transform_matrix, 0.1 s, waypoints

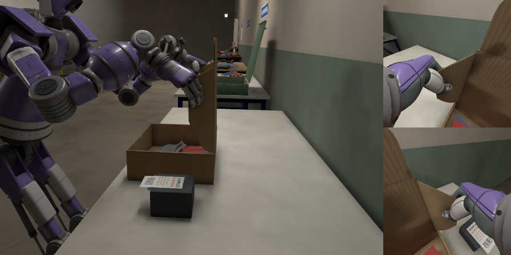R 614 -221 1088, 45 36 -82, 65 -76 2, 0, tips 15 40 124, 20 53 125, 4 53 126, -13 53 121. L 616 211 1088, 44 -37 -82, -66 -75 -1, 0, tips 15 -39 124, 21 -53 126, 4 -53 125, -12 -51 121. Base. Camera 685 -1186 1251, -9 96 -25, 100 9 1
right matrix: 0.616 0.648 0.448 0.614 0.538 -0.762 0.361 -0.221 0.575 0.019 -0.818 1.088; gripper: 0.000; thumb: 0.015 0.040 0.124; index: 0.020 0.053 0.125; middle: 0.004 0.053 0.126; ring: -0.013 0.053 0.121
left matrix: 0.612 -0.657 0.441 0.616 -0.542 -0.754 -0.371 0.211 0.576 -0.012 -0.817 1.088; gripper: 0.000; thumb: 0.015 -0.039 0.124; index: 0.021 -0.053 0.126; middle: 0.004 -0.053 0.125; ring: -0.012 -0.051 0.121
base: 0.000 0.000 0.000

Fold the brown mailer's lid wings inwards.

right matrix: 0.670 0.559 0.489 0.607 0.462 -0.829 0.316 -0.211 0.582 0.014 -0.813 1.087; thumb: 0.018 0.052 0.119; index: 0.021 0.048 0.123; middle: 0.004 0.044 0.121; ring: -0.013 0.052 0.121
left matrix: 0.664 -0.571 0.483 0.609 -0.472 -0.821 -0.321 0.200 0.580 -0.015 -0.815 1.086; gripper: 0.001; thumb: 0.016 -0.051 0.120; index: 0.021 -0.046 0.124; middle: 0.004 -0.050 0.123; ring: -0.011 -0.047 0.119
base: 0.000 0.001 0.000
